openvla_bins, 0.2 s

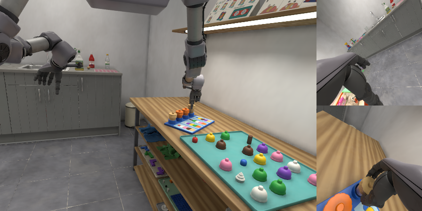R 235 3 1355, -8 96 27, 16 -25 95, 45, tips 14 14 124, 23 73 126, 5 73 126, -12 41 59, -27 38 54. L -513 -87 923, -30 90 30, 73 42 -54, 96, tips 15 12 123, 26 -105 124, 5 -106 125, -16 -106 122, -40 -102 103. Base. Camera 1211, 8 -96 -27

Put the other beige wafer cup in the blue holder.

127 134 130 128 128 128 79 128 128 128 128 128 128 128 128 128 128 128 128 128 128 128 128 128 128 128 128 128 255 128 128 128 128 128 128 128 128 128 128 128 128 128 128 128 128 128 128
